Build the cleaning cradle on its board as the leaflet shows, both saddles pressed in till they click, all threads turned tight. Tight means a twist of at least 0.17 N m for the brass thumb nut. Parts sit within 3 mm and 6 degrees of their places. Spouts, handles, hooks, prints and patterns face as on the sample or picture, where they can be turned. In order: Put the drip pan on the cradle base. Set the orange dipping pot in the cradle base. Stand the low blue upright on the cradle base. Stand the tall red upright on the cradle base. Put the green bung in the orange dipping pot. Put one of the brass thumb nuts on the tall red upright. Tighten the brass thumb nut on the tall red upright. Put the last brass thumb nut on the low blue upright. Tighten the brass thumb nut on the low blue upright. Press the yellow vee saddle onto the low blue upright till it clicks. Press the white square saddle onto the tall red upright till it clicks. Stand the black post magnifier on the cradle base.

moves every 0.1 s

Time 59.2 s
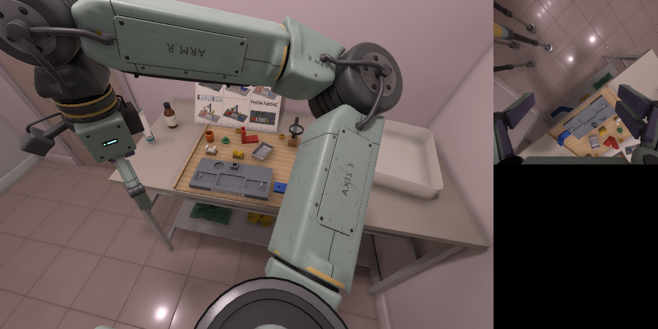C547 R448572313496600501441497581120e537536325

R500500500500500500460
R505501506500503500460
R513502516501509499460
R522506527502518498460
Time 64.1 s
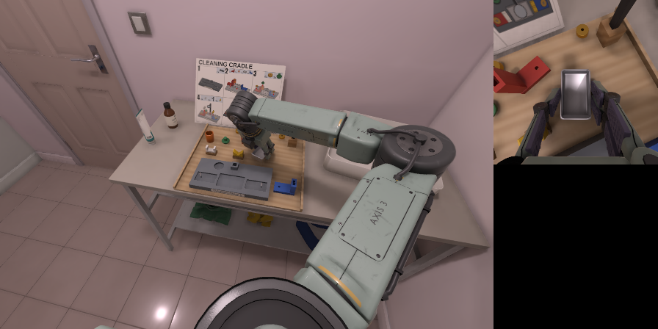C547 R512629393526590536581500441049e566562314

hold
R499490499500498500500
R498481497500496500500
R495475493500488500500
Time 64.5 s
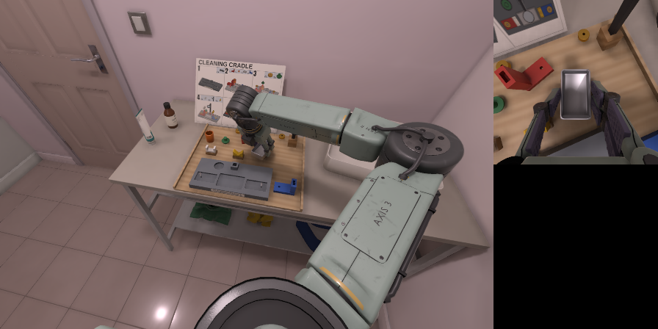C547 R512624392524590537584500445049e567560313

R491477488500478500500
R487480483500469500500
R485484480500462500500
R484489479500459501500
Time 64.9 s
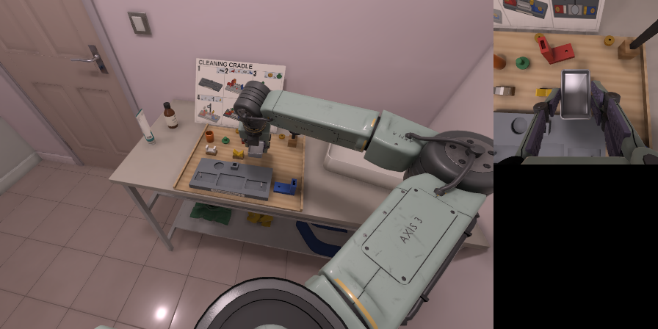C547 R507616386508590544599500484049e574557304

R483492477499458501500
R482494476499458500500
R482496476500459500500
R482499475500458500500
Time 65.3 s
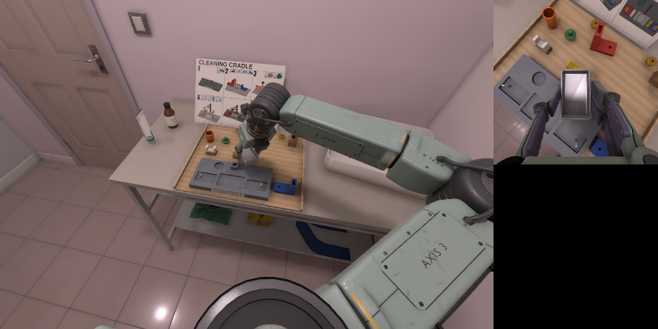C547 R499614376481590539590500543049e581561295

R482501475500457500500e508525492
R483503475500458500500
R483507475499458500500
R484511476499463500500
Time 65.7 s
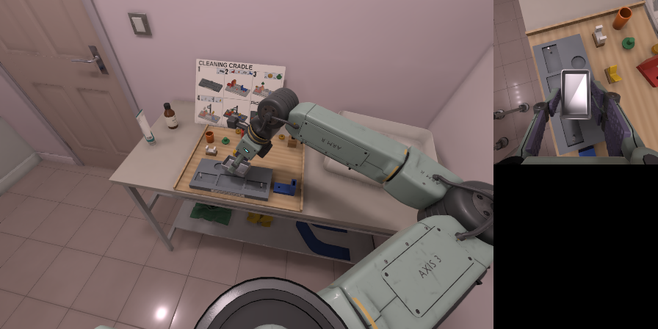C547 R492616365462590521548500588049e583571293

R486514480500472500500
R491515487500483500500
R496514493500492500500
R499509497500497500500
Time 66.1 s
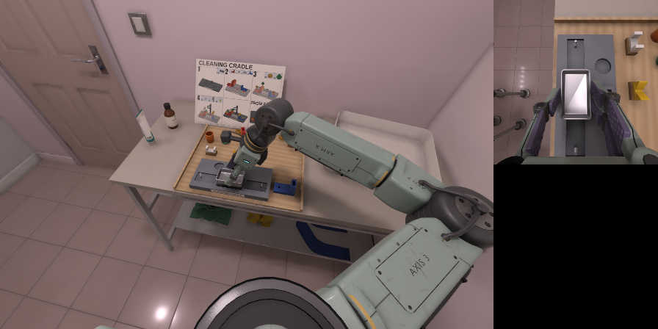C547 R488622358457590509520500598049e582577294

R500503500
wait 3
R500500500
R500502500
R500503500
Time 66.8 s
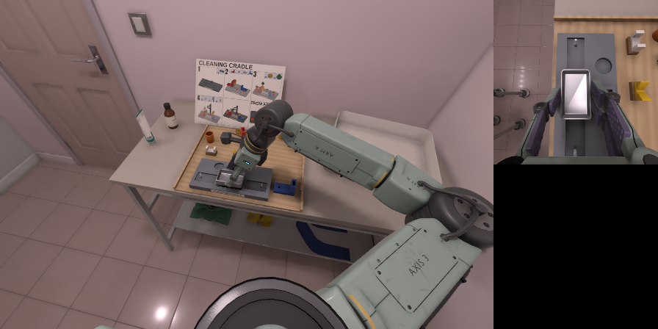C547 R488623358457590509520500598049e582578294

R500504500
R500504500
R500504500
R500504500
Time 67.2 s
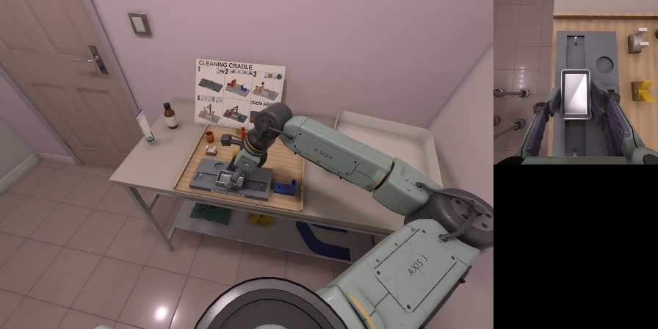C547 R488625358457590509520500598049e582579294

R500504500
hold
hold
hold
